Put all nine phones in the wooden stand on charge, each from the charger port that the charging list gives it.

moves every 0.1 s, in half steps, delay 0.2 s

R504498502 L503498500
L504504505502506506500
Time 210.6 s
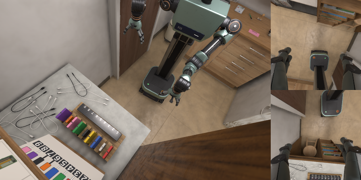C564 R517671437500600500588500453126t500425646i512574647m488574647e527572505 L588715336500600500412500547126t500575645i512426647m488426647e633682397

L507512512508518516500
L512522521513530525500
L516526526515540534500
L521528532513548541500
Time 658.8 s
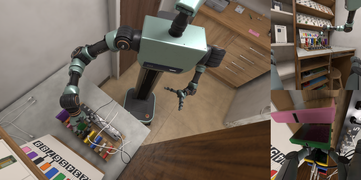C564 R447710275516586452562529573055t500490646i512604628m488521647e436670382 L599726342412480457455505589126t500596632i512397628m488397628e657673413

Rt500500499
Rt500500501m500490501
Rm500489500
Rt500500501m500488499
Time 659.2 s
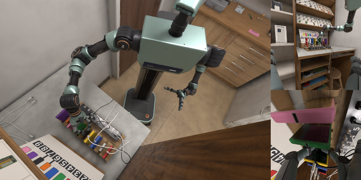C564 R447710275516586452562529573054t500491644i512604628m488521647e436670382 L599726342412480457455505589126t500596632i512397628m488397628e657673413

Rm500492498
Rm500493498
Rt500501499m500490497
Rt500502498m500487496
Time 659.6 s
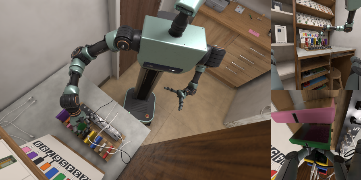C564 R447710275516586452562529573049t500491646i512604628m488511647e436670382 L599726342412480457455505589126t500596632i512397628m488397628e657673413

Rt500505496m500486494
Rt500508495m500487493
Rt500512493m500489493
Rt500515493m500490494
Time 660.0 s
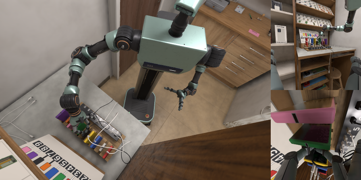C564 R447710275516586452562529573049t500488646i512604628m488506646e436670382 L599726342412480457455505589126t500596632i512397628m488397628e657673413

hold
hold
hold
hold
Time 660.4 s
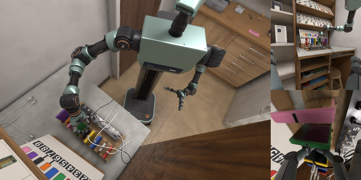C564 R447710275516586452562529573047t500492644i512604628m488508646e436670382 L599726342412480457455505589126t500596632i512397628m488397628e657673413

Rt500496502m500486493
Rt500495502m500486492
Rt500495502
Rt500500499m500489494
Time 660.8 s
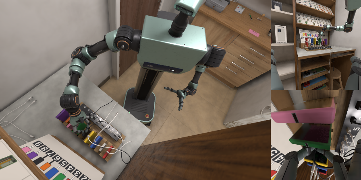C564 R447710275516586452562529573047t500491645i512604628m488508646e436670382 L599726342412480457455505589126t500596632i512397628m488397628e657673413

Rt500506498m500490495
Rt500513494m500490494
Rt500517492m500490493
hold
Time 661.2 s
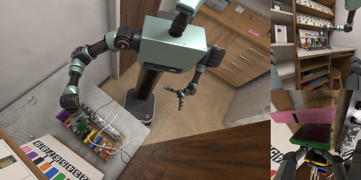C564 R447710275516586452562529573051t500485646i512604628m488502642e436670382 L599726342412480457455505589126t500596632i512397628m488397628e657673413

Rt500507498
Rt500508498
Rt500510498
Rt500514495
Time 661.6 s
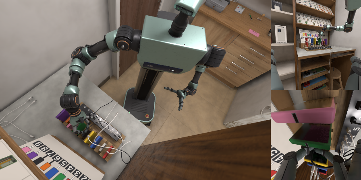C564 R447710275516586452562529573048t500488645i512604628m488504642e436670382 L599726342412480457455505589126t500596632i512397628m488397628e657673413

Rt500516492
R503500503t500515493
R501502504
R501504504
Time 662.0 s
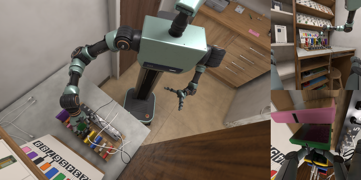C564 R447710275516586452562529573048t500490646i512604628m488505643e436670382 L599726342412480457455505589126t500596632i512397628m488397628e657673413

R503506503
R501508502
R501512502
R501514502
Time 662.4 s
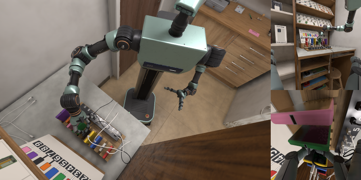C564 R447710276516586451562530573047t500490646i512604628m488506643e436670383 L599726342412480457455505589126t500596632i512397628m488397628e657673413

R501516502
R501516502t500501498
R500518503t500501497
R498518501
